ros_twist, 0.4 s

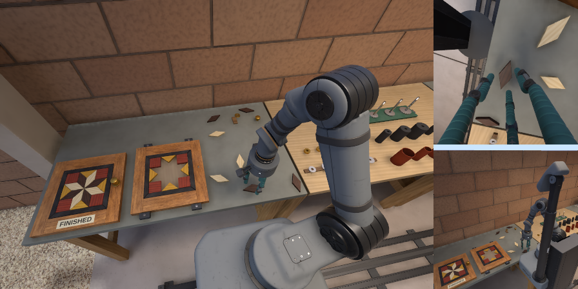R 343 -59 45, 0 1 -100, 49 87 1, 57. Base. Head -10 52. Camera 14 156 768, 61 -11 -79, -17 -99 0

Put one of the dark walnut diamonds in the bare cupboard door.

twist: {linear: {x: 0.002, y: -0.002, z: -0.041}, angular: {x: 0.00, y: 0.00, z: -0.02}}
gripper: {position: 0.057}
cmd_vel: {linear: {x: 0.000, y: 0.000}, angular: {z: 0.000}}
head: {pan: 0.00, tilt: 0.00}
